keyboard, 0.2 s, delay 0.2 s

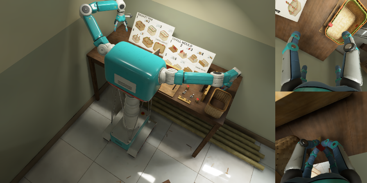R 819 1396 1110, -8 100 5, 99 9 -12, 16, tips 0 -14 122, 9 0 122, 0 15 122, -13 0 123. L -82 1149 1566, 0 100 0, 74 0 -67, 126, tips 0 73 123, 73 0 123, 0 -73 123, -73 0 123. Base. Camera 1461, 5 80 60, 100 -6 0

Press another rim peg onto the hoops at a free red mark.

R> a14 r43 w10 q2 x15 L> s1
